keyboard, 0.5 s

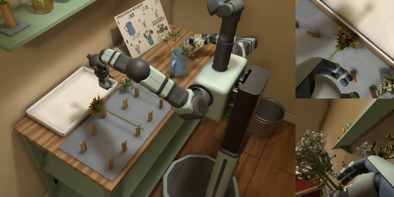R 248 995 1401, -22 9 -97, -84 -52 14, 20, tips 12 23 105, 20 55 105, 5 56 105, -9 34 56. L -185 956 1071, 43 57 69, 30 -82 49, 20, tips 12 -23 104, 20 -55 106, 6 -56 105, -8 -34 55. Base. Camera 1184, 0 71 70, 100 0 0

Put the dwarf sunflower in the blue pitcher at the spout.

R> d9 r7 w36 k1 e1 l1 x1
